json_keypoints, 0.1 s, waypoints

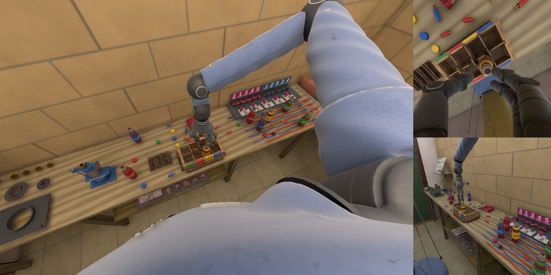R 545 -118 1019, -1 -2 -100, -46 -89 2, 35, tips 0 -29 177, 15 28 179, -15 28 178. Base. Head -15 57. Camera 125 -25 1727, 52 -14 -84, -26 -97 0
{"arm": {"points": [545.4, -116.2, 1139.1, 557.3, -93.5, 1018.6, 531.7, -142.6, 1019.6], "thumb": [0.0, -29.5, 176.7], "index": [15.2, 28.4, 178.6], "middle": [-15.2, 28.4, 178.1]}, "base": [0.0, 0.0, 0.000], "head": [-0.260, 0.994]}

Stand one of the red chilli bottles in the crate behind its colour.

{"arm": {"points": [544.3, -75.0, 1144.1, 555.9, -52.7, 1023.5, 530.4, -101.8, 1024.7], "thumb": [0.0, -29.7, 176.7], "index": [15.2, 28.5, 178.5], "middle": [-15.2, 27.8, 178.0]}, "base": [-0.1, 0.5, 0.000], "head": [-0.256, 0.992]}
